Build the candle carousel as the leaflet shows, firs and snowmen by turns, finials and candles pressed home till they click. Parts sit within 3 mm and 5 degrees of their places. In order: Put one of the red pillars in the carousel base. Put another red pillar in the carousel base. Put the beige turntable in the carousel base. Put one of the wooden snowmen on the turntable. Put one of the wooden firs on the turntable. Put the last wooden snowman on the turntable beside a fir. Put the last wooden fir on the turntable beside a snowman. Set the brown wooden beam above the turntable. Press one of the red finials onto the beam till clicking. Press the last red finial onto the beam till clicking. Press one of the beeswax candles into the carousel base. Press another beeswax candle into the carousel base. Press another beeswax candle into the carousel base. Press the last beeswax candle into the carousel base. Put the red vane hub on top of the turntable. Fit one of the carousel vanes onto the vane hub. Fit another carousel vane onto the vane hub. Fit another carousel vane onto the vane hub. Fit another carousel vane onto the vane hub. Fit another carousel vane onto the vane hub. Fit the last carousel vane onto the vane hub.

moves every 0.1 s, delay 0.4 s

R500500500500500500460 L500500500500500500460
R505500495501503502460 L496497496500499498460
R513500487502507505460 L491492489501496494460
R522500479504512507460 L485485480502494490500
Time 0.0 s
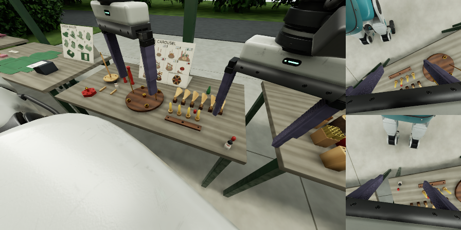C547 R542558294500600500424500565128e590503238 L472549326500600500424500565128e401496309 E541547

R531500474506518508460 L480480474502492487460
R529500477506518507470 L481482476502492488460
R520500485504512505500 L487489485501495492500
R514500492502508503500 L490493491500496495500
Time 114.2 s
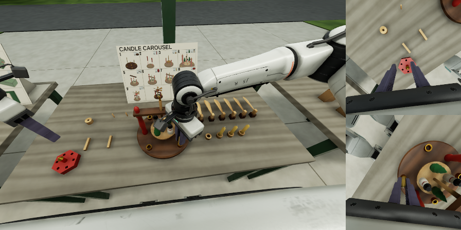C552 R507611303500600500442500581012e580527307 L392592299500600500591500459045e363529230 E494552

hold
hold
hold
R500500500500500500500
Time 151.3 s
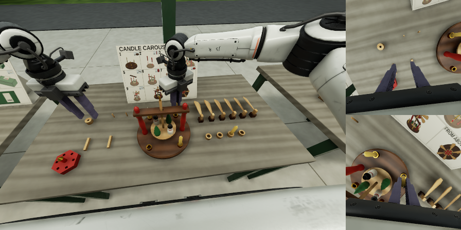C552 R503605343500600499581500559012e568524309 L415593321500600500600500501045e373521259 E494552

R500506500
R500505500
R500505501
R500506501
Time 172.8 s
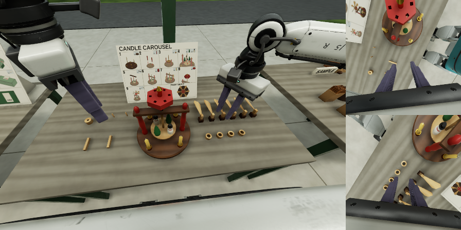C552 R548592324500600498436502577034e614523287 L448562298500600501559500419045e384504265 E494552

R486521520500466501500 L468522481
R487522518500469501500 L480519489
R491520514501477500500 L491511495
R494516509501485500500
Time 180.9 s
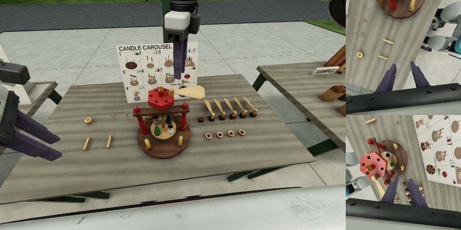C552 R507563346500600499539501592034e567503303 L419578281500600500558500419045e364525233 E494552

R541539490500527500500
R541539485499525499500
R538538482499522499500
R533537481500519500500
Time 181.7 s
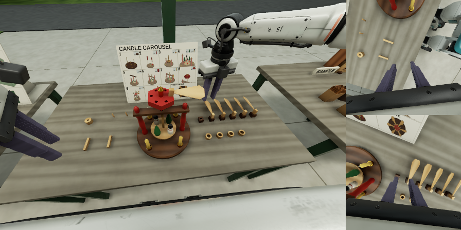C552 R542597348500600498596500528034e595515299 L419578281500600500558500419045e364525233 E494552

hold
hold
R499511500499500500500
R499521499
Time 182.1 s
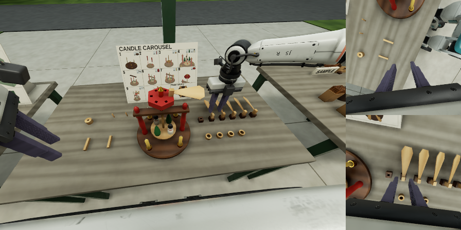C552 R550610342501600498599500512034e602519295 L419578281500600500559500419045e364525233 E494552

R500521498
R500514499500500500466
R500508500
hold
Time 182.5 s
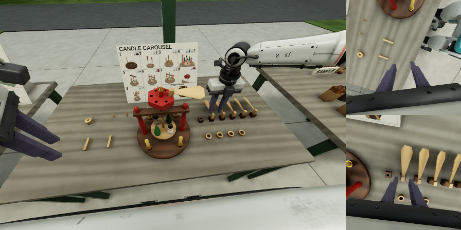C552 R550612342501600497599500512034e602520296 L419578281500600500558500419045e364525233 E494552

R500501500
hold
hold
hold
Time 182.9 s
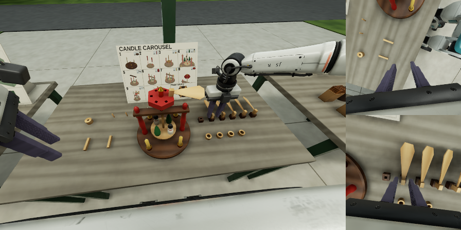C552 R550619342501600497599500512034e601523297 L419578281500600500558500419045e364525233 E494552

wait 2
R500489500
R500477501
R496469501500498500500
R491466502500495501500
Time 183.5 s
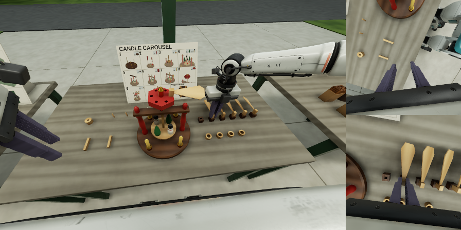C552 R550619342501600497599500512011e601523297 L419578281500600500558500419045e364525233 E494552

R481460503500490500500
R471455504501484500500e481479505
R465453504501480500500e476478506
R462453502501478500500e474482507
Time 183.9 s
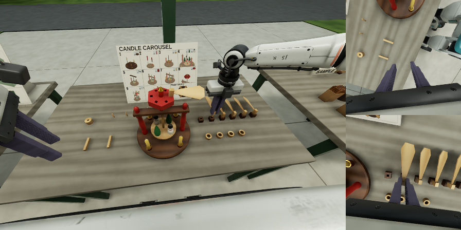C552 R550610342500600497599500513011e602520296 L419578281500600500558500419045e364525233 E494552

R460454500501477501500e472482506
R460456497501476501500
R459457494501475501500
R458458492501474501500
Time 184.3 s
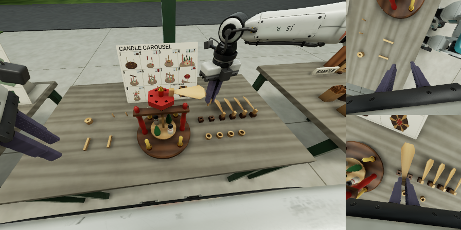C552 R538591344501600498594500535011e595511297 L419578281500600500558500419045e364525233 E494552

R458459488501473501500
R457461484501472502500
R457464480501471502500
R457467476501470502500
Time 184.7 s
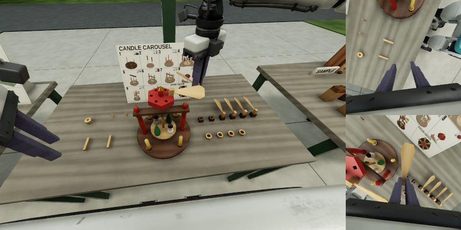C552 R520570343500600500574500567011e582503300 L419577281500600500558500419045e364525233 E494552

R458475472500470502500
R462486471500472501500e475492496
R471502475500478501500
R480516481500485502500
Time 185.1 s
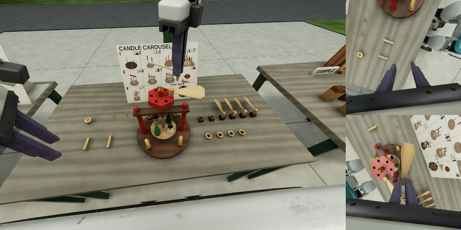C552 R501553336498600501538500592011e568498300 L419577281500600500558500419045e364525233 E494552

R489524489499492502500
R496523496499497501500
R500514500
R500504500
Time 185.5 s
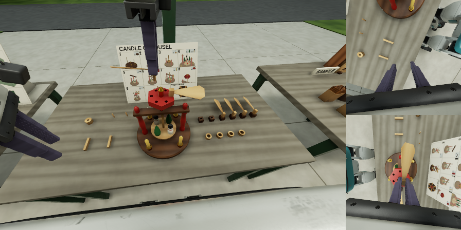C552 R485547323496600500498499600011e557495299 L419578282500600500558500419045e364525233 E494552

hold
R500500500
hold
R501503500
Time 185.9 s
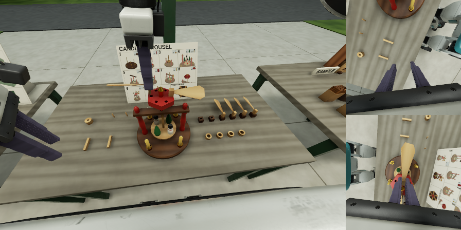C552 R481556320494600499490500599011e557499301 L419578281500600500558500419045e364525233 E494552

R501505500501500500500
R501505500
R500505500
R500506500
R500506500
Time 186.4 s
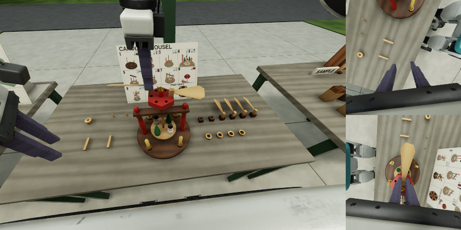C552 R482556320494600499490500600011e557499301 L419578281500600500558500419045e364525233 E494552

R500505500500500499500
R499504500
R498504500500500498500
R498504500500500498500
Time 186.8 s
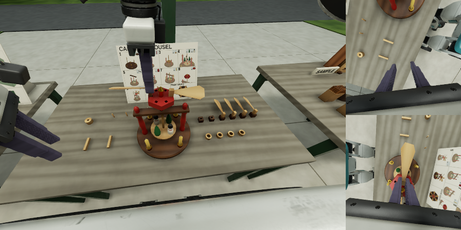C552 R482559320494600500490499599011e558500301 L419578281500600500558500419045e364525233 E494552

R499503500500500498500
R499503500500500498500
R498504500
R498504500500500498500
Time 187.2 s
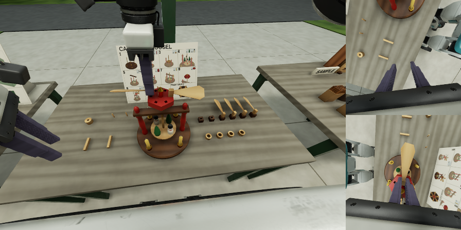C552 R481561320496600500490500599011e556500302 L419578281500600500558500419045e364525233 E494552

hold
hold
hold
R500500500500500500510
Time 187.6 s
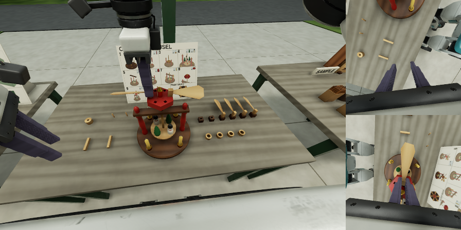C552 R481562320499600500490500599011e554501302 L419578281500600500558500419045e364525233 E494552

R500501500500500500506
hold
R500500500
hold
hold
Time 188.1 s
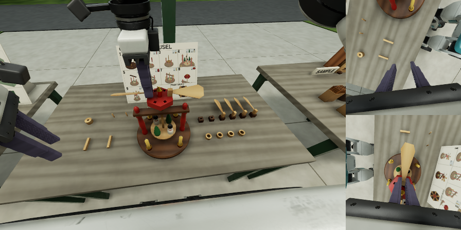C552 R480563320500600500490500599011e553501302 L419578281500600500558500419045e364525233 E494552

R500496499
R500485499
R502477501500498500517
R509477503500494500500
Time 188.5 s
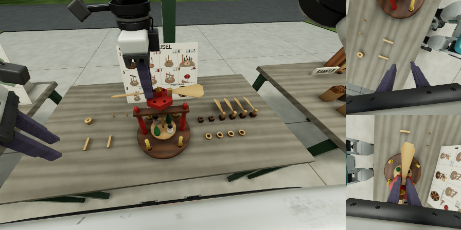C552 R480563320500600500490500599017e553501302 L419578281500600500558500419045e364525233 E494552

R520482505500490500500
R533487509500483500500
R544492513499476500500
R551498515499473500500e543507500
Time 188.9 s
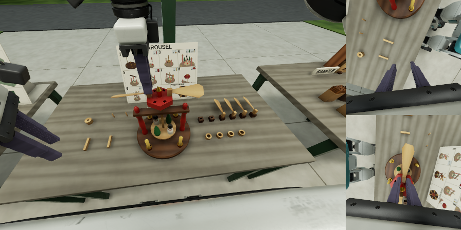C552 R481557320500600500489500599017e553499301 L419578281500600500558500419045e364525233 E494552

R554503515499471500500
R555507515499470499500
R554511516500471499500
R553515515500472500500
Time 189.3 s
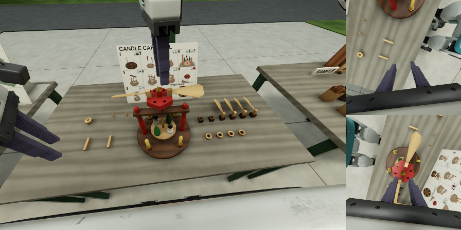C552 R495551324500600500464500593034e564499301 L419578281500600500558500419045e364525233 E494552

R551519514499472500500
R550524514499472499500e533518490
R548528514499474499500
R544532513500476500500
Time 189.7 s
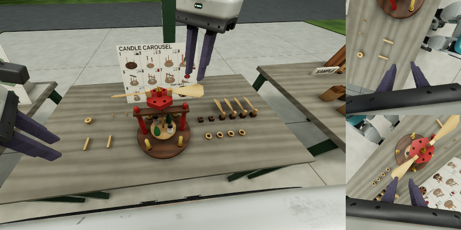C552 R519554331500600499427501568034e584505300 L419578281500600500558500419045e364525233 E494552

R541537512500477500500
R537541511500479500500
R532545510500482500500
R526549508500486500500
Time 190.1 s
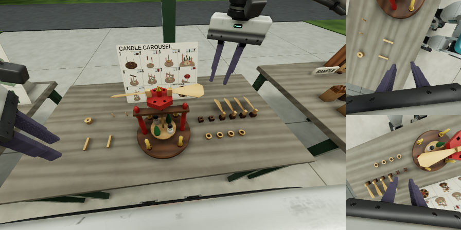C552 R541564337500600498405501533034e600514295 L419577281500600500558500419045e364525233 E494552

R520551506500489500500e510519494
R513551504500493500500e506515496
R508545502501496500500 Le500498499
R504533501
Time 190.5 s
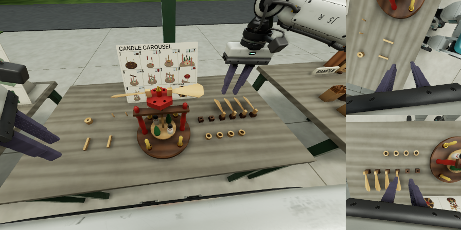C552 R558582342500600497400500501034e610525291 L419577281500600500558500419045e364525233 E494552

R501520501
R500509500500500500500
hold
hold
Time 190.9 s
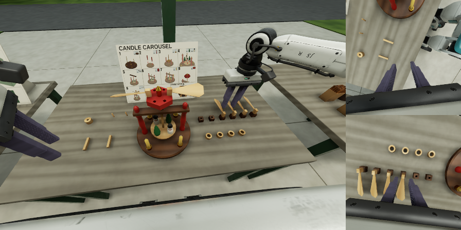C552 R564604344500600497401500489034e613532289 L419577281500600500559500419045e364525233 E494552

hold
R499510499500500499500
R499519498
R499520498
R500515499500500500466
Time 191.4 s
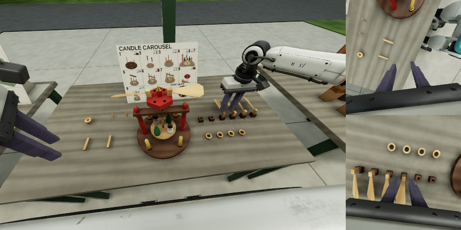C552 R565610344500600497401500488034e613534289 L419577281500600500558500419045e364525233 E494552

R500509499
hold
hold
R500500500
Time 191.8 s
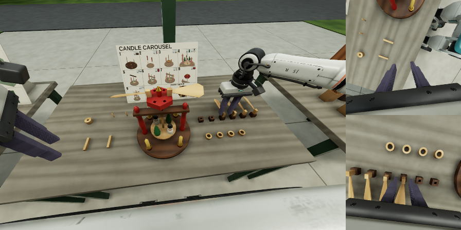C552 R564616344501600497401501488034e613537289 L419577281500600500558500419045e364525233 E494552

hold
hold
hold
hold
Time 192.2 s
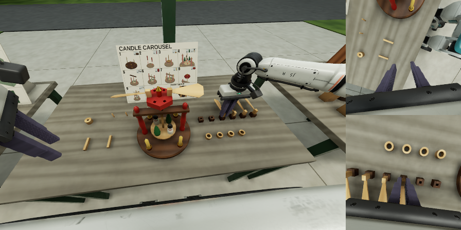C552 R565619343501600497401501488011e612537290 L419577281500600500558500419045e364525233 E494552

R500489501
R499477501
R495470502
R488469503501502500500
R475464506500505500500
R464460507500507500500
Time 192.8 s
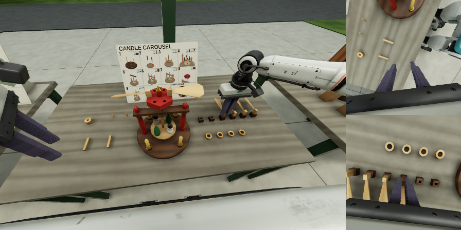C552 R564615343501600497401501488011e613537289 L419577281500600500558500419045e364525233 E494552

R457459506500508500500
R454460504500509500500
R453461501501510500500
R452462498501510500500
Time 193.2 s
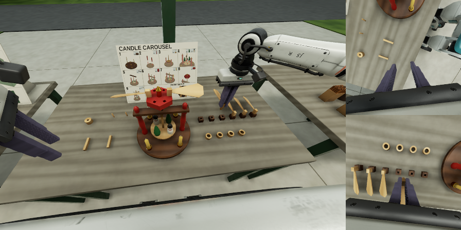C552 R556600346501600498400500493011e610532292 L419577281500600500558500419045e364525233 E494552

R452463495500510501500e465476511
R452464491500510501500e465476508
R452465486501510500500
R453466482501510500500
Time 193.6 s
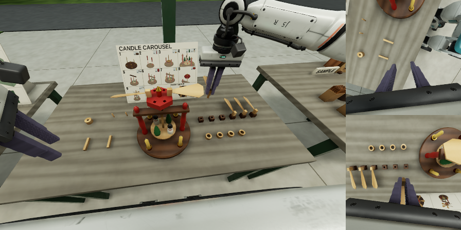C552 R536582347501600499400501508011e596524300 L419577281500600500558500419045e364525233 E494552

R453468479501510501500
R455471476500510501500
R461477475500509500500
R468485477500508500500
